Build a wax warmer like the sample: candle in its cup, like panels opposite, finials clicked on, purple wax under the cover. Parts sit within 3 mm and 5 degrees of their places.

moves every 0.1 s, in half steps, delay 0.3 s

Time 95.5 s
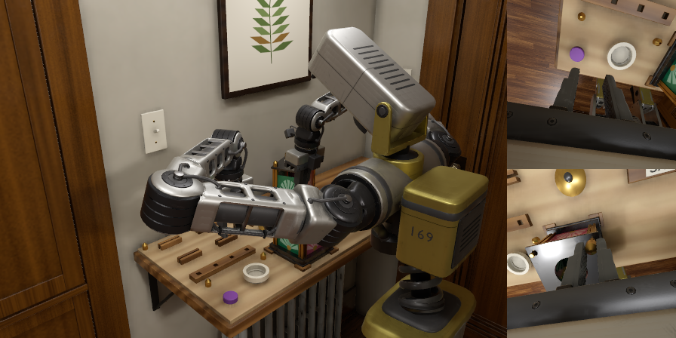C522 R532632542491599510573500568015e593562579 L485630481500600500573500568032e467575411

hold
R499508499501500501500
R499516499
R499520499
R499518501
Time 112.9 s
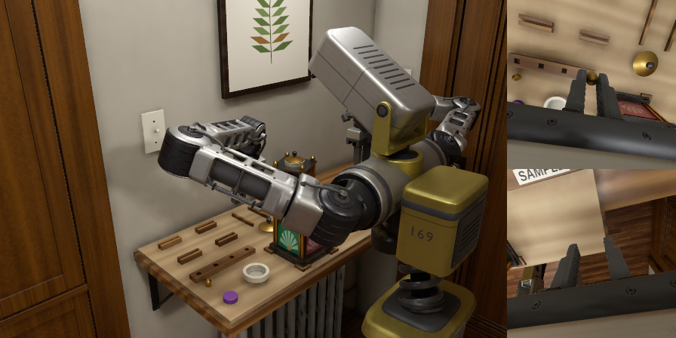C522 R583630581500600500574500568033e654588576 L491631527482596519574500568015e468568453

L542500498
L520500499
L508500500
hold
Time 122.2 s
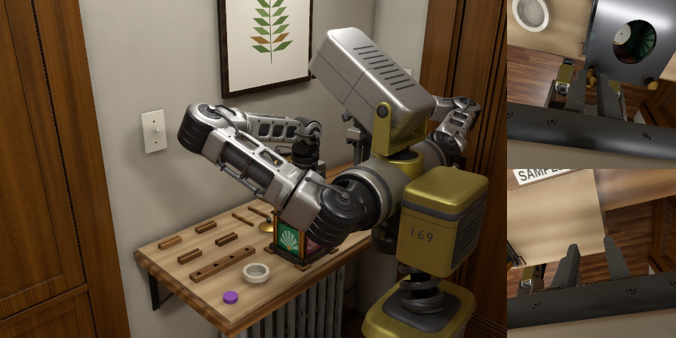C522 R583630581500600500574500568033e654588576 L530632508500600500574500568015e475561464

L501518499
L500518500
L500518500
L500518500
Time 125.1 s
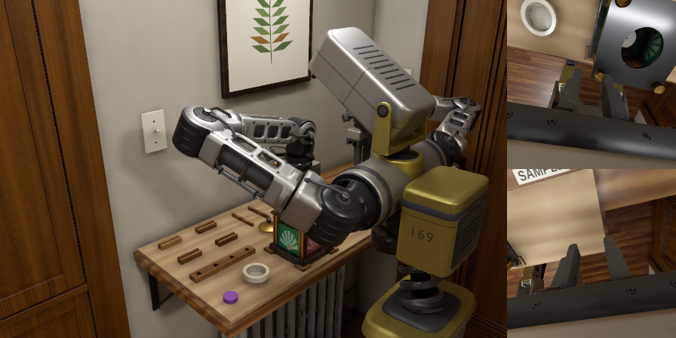C522 R583630581500600500574500568033e654588576 L525630506500600500574500568037e472562458

L432584468e479552440
L456586480e486546471
L481582491500502500500e490540496
L496574499
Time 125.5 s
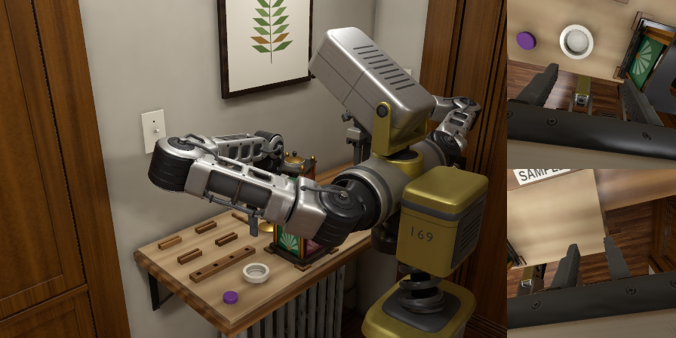C522 R583630581500600500574500568033e654588576 L505639496500600500574500568084e464572438

L500554500
L500532500
L500516500
hold
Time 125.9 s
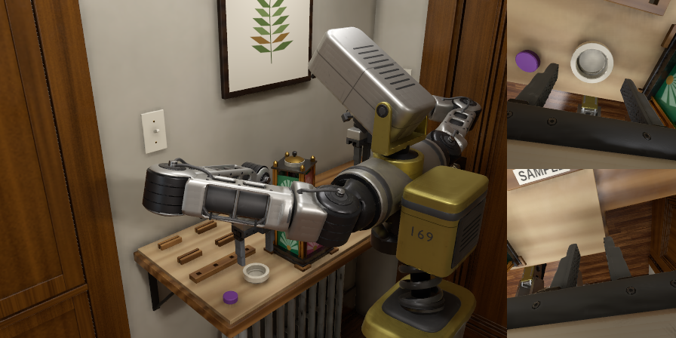C522 R583630581500600500574500568033e654588576 L499656493500600500574500567084e462581435

hold
hold
L501510501
L501520501500498500500
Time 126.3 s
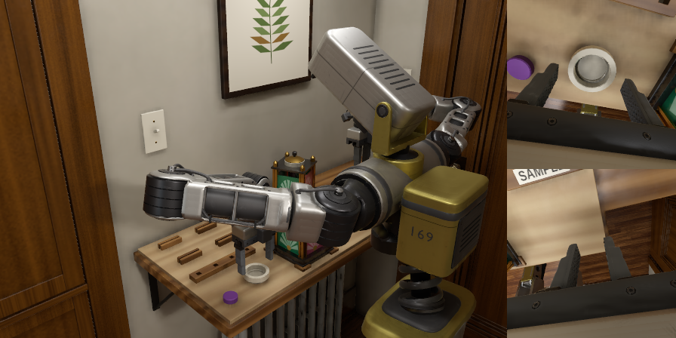C522 R583630581500600500574500568033e654588576 L499661493500600500574500567084e461583436

L501526501
L499524501500500500491
L500518500500500500500
L500510500
L500504500
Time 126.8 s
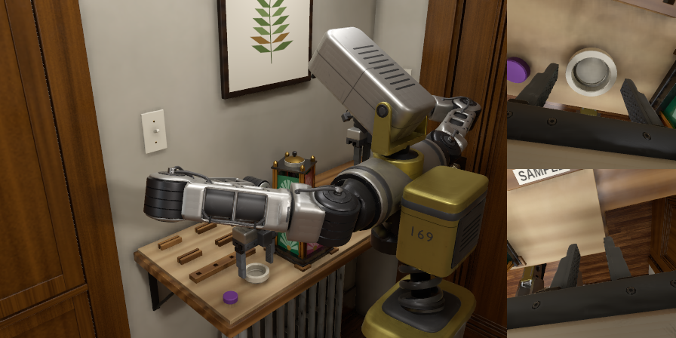C522 R583630581500600500574500568033e654588576 L499664494500600500574500568084e461585438

hold
L500500500500500500488
hold
hold
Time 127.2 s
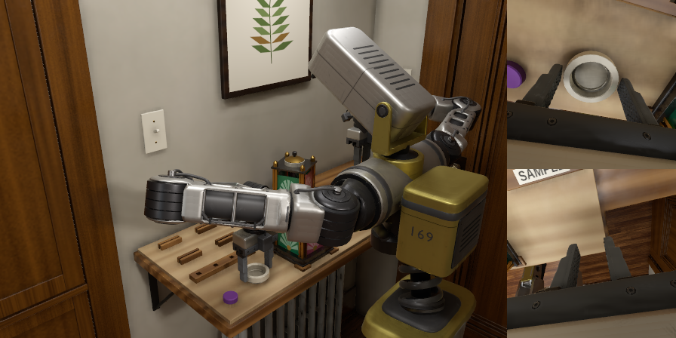C522 R583630581500600500574500568033e654588576 L499667494500600500574500568075e461587438

hold
L500486500500500500495
L500468500
L500442500
L503422503e508456488
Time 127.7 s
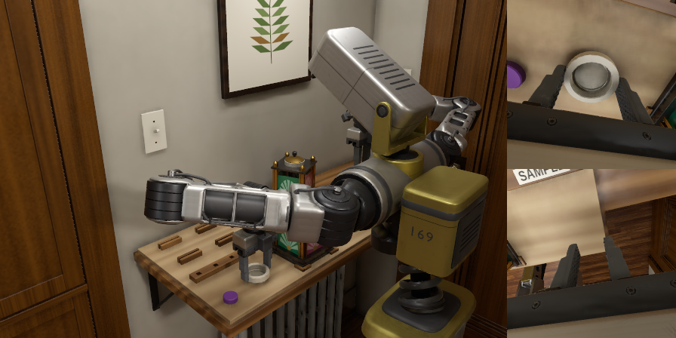C522 R583630581500600500574500568033e654588576 L499667494500600500574500568067e461587438

L516410515e510448507
L531408531e514446532
L551408551
L569412567
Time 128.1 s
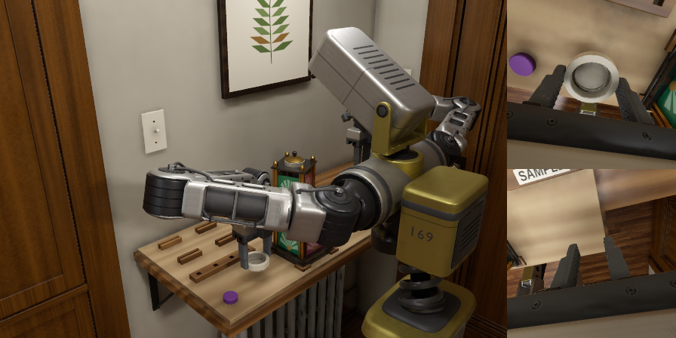C522 R583630581500600500574500568033e654588576 L500656494500600500573500568067e462581436

L577428575
L580450578e548458602
L577476575e552472598
L572494570e550486588
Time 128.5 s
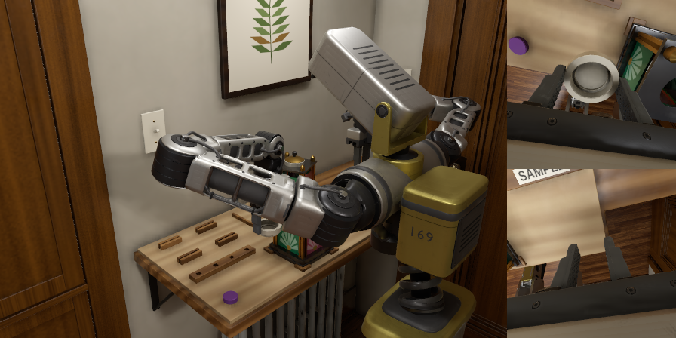C522 R583630581500600500574500568033e654588576 L510636504500600500574500568067e466569448

L554508554
L534516536
L516522518
L504520504
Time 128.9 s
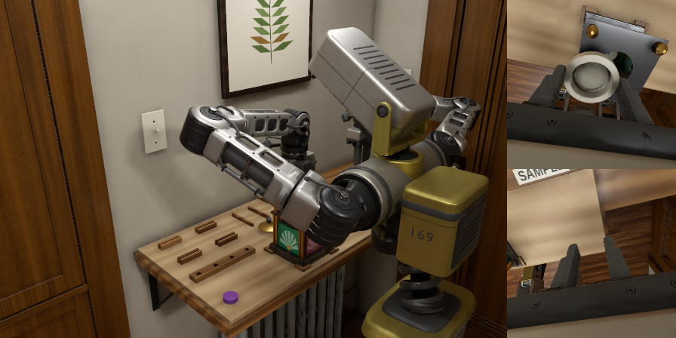C522 R583630581500600500574500568033e654588576 L526629520500600499574501568067e477563469

L500514500
hold
hold
hold
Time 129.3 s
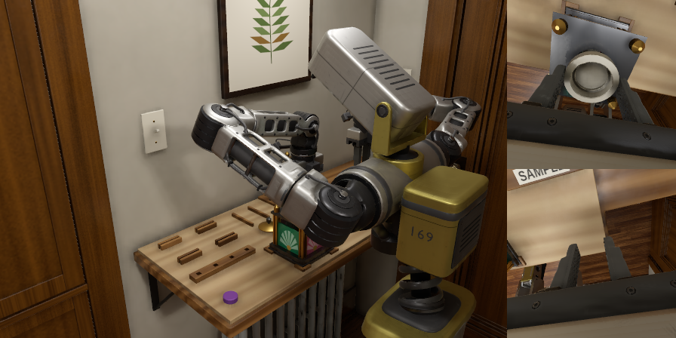C522 R583630581500600500574500568033e654588576 L531633525500600500574500568067e480565476

L497502500
L497506500
L499510501
L499512501
L500512500
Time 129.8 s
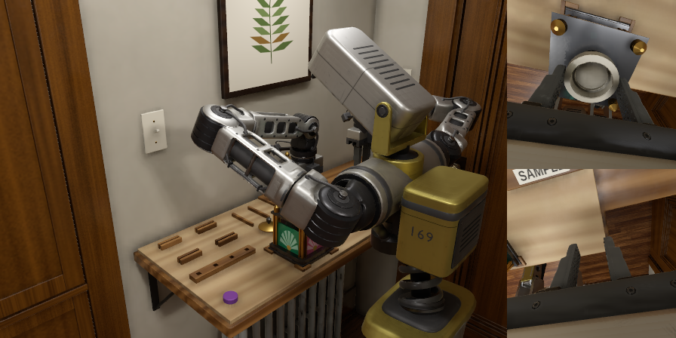C522 R583630581500600500574500568033e654588576 L531634525500600500574500568067e480565476

L500512500
L500512500
L500508500
hold
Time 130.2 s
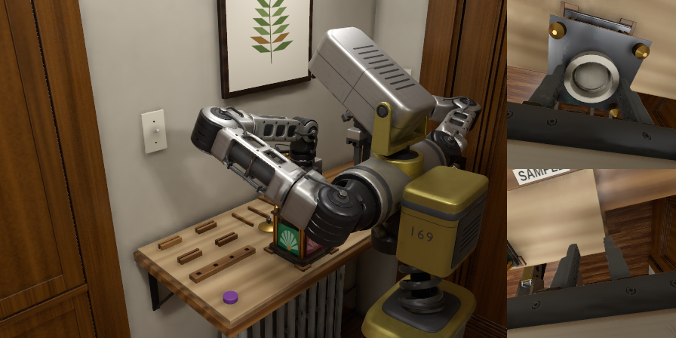C522 R583630581500600500574500568033e654588576 L531637525500600500574500568067e480566476

hold
L500502500500500500511
hold
hold
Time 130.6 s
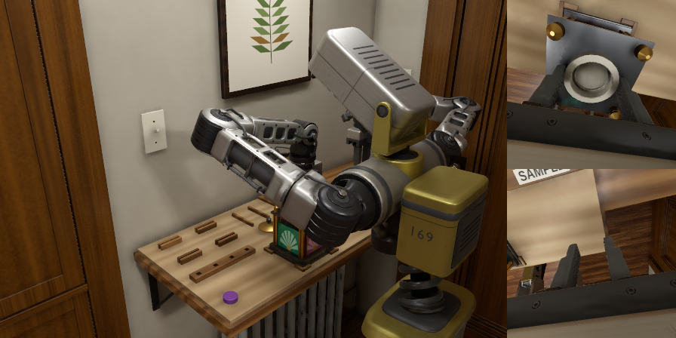C522 R583630581500600500574500568033e654588576 L531638525500600500574500568067e479567477

hold
L500496500
L500482500
L497472497
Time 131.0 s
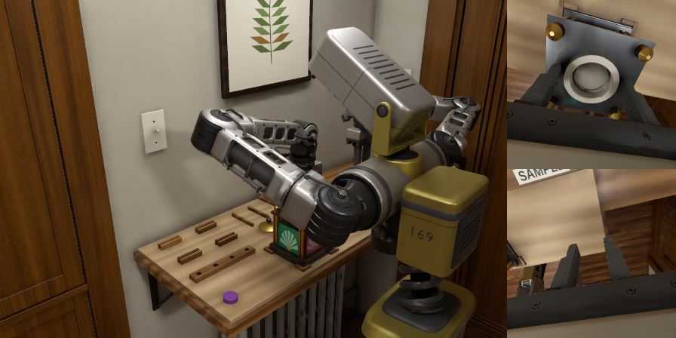C522 R583630581500600500574500568033e654588576 L531639525500600500574500568078e479567477

L489472488
L477480471500500500475
L455490448e467492438
L435498428e456498412
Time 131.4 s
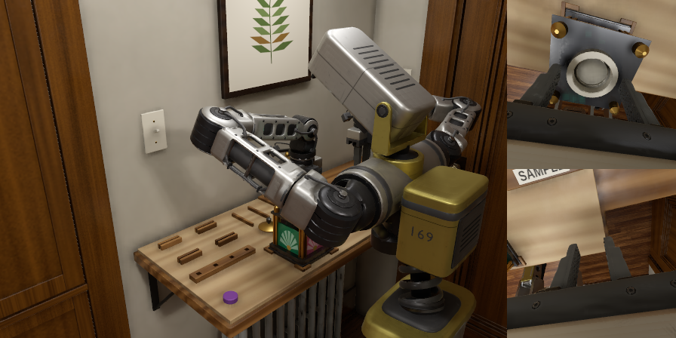C522 R583630581500600500574500568033e654588576 L530635524500600500574500568078e479566476

L425500416e451510393
L423502412e456516382
L422510410
L420522409
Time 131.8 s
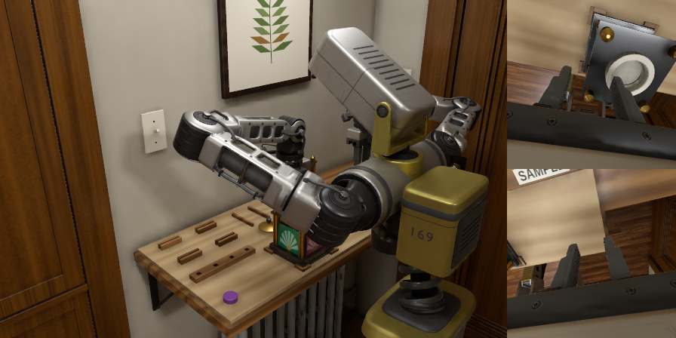C522 R583630581500600500574500568033e654588576 L520633512500600500574500568053e473565463

L420544409499500501500
L422564410e497560376
L423578415e509564376
L429584420e520568386
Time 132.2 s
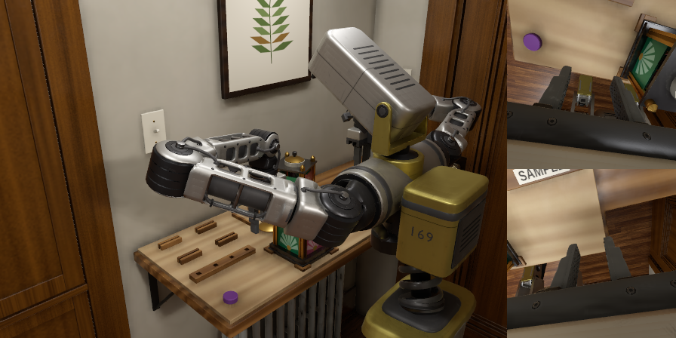C522 R583630581500600500574500568033e654588576 L503636493500600501574499568053e464571436

L444582436e521554417
L462572458
L479552481
L491532495
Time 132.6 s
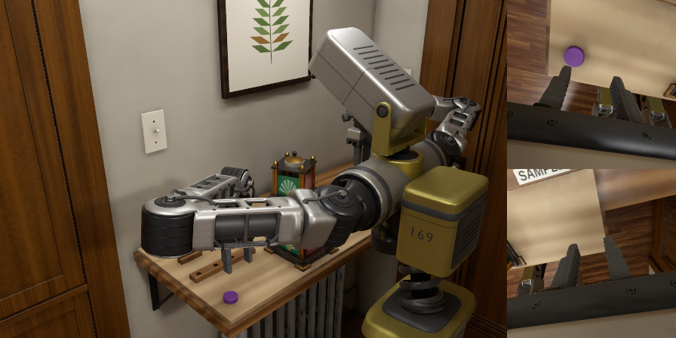C522 R583630581500600500574500568033e654588576 L487653475500600501574499568053e466585409

L497514500
L500504500
hold
hold
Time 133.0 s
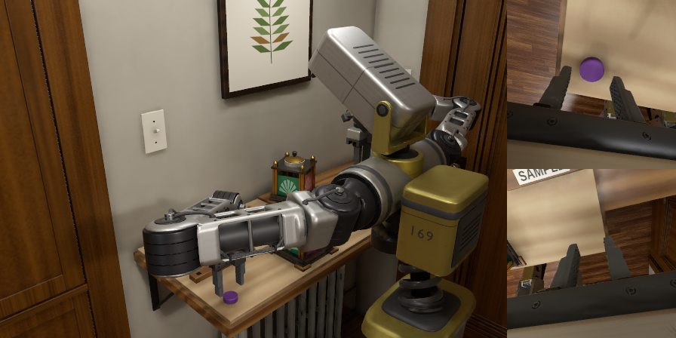C522 R583630581500600500574500568033e654588576 L484662471500600500574500568053e468590403

L501510501
L501518501
L501522501
L500520500500502500490
L500514500
